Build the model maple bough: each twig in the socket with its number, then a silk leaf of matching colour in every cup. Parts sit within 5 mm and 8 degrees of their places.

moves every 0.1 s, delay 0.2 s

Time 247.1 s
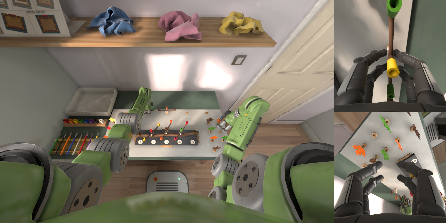C557 R588664331483598513441500419034t519475646i518525647m482525646r482475646e559626261 L458706384493600507500493600012t519513647i518486647m482492647r482506648e455616307 E500557

Lt500471483i500540475m500536474r500464473
Lr500465474
hold
L500498498
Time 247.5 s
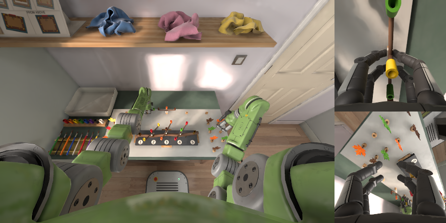C557 R588664331483598513441500419034t519475646i518525647m482525646r482475646e559626261 L458706384493600507500493600006t519510646i518488646m482495645r482504645e455616307 E500557

L500495498
L500491498
L499488499
L499487498
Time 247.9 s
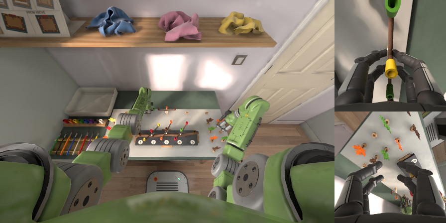C557 R588664331483598513441500419034t519475646i518525647m482525646r482475646e559626261 L458706384494600507500493600006t519510646i518488646m482495645r482504645e455616307 E500557

L499484499
L499482497500499500500
L498480487500495500500
L496481475499490499500
